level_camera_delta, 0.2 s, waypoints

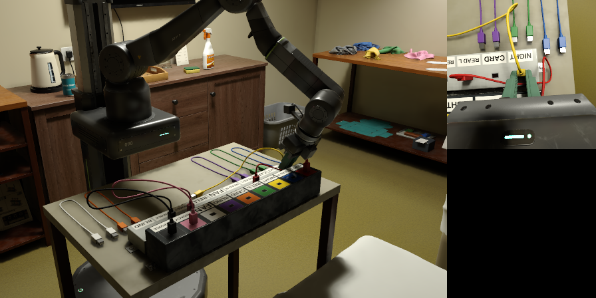R 177 503 1102, -33 87 36, 74 0 67, 15. Base. Camera 566, 0 38 93, 100 0 0

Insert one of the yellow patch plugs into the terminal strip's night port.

R499501501499500499485 B500500500
